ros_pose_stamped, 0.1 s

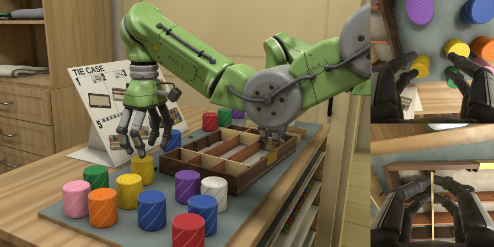R 407 -200 64, 1 1 -100, 10 99 2, 0, tips 18 -6 145, 18 7 145, -18 7 145, -18 -7 145. L 578 171 125, 0 0 -100, 11 99 0, 52, tips 18 34 147, 18 -34 147, -18 -34 147, -18 34 147. Base. Camera 129 771 386, 49 -83 -27, -86 -51 0
right_pose: {position: {x: 0.4072, y: -0.1999, z: 0.0635}, orientation: {x: 0.050, y: 0.999, z: 0.008, w: 0.003}}
right_gripper: {position: 0.0000}
right_thumb: {thumb_x: 0.0185, thumb_y: -0.0063, thumb_z: 0.1453}
right_index: {index_x: 0.0184, index_y: 0.0069, index_z: 0.1455}
right_middle: {middle_x: -0.0184, middle_y: 0.0065, middle_z: 0.1452}
right_ring: {ring_x: -0.0184, ring_y: -0.0067, ring_z: 0.1451}
left_pose: {position: {x: 0.5783, y: 0.1707, z: 0.1253}, orientation: {x: -0.054, y: -0.999, z: 0.002, w: 0.001}}
left_gripper: {position: 0.0519}
left_thumb: {thumb_x: 0.0185, thumb_y: 0.0341, thumb_z: 0.1465}
left_index: {index_x: 0.0184, index_y: -0.0338, index_z: 0.1465}
left_middle: {middle_x: -0.0184, middle_y: -0.0341, middle_z: 0.1467}
left_ring: {ring_x: -0.0184, ring_y: 0.0338, ring_z: 0.1468}
base: {forward: 0.0000, left: 0.0000, turn_left: 0.000}

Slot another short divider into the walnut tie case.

right_pose: {position: {x: 0.4069, y: -0.1997, z: 0.0579}, orientation: {x: 0.050, y: 0.999, z: 0.008, w: 0.005}}
right_thumb: {thumb_x: 0.0185, thumb_y: 0.0204, thumb_z: 0.1288}
right_index: {index_x: 0.0184, index_y: -0.0304, index_z: 0.1188}
right_middle: {middle_x: -0.0184, middle_y: -0.0304, middle_z: 0.1191}
right_ring: {ring_x: -0.0184, ring_y: 0.0295, ring_z: 0.1188}
left_pose: {position: {x: 0.5781, y: 0.1707, z: 0.1253}, orientation: {x: -0.054, y: -0.999, z: 0.002, w: 0.001}}
left_gripper: {position: 0.0518}
left_thumb: {thumb_x: 0.0185, thumb_y: 0.0333, thumb_z: 0.1471}
left_index: {index_x: 0.0184, index_y: -0.0341, index_z: 0.1466}
left_middle: {middle_x: -0.0184, middle_y: -0.0337, middle_z: 0.1472}
left_ring: {ring_x: -0.0184, ring_y: 0.0341, ring_z: 0.1468}
base: {forward: 0.0002, left: 0.0000, turn_left: 0.000}
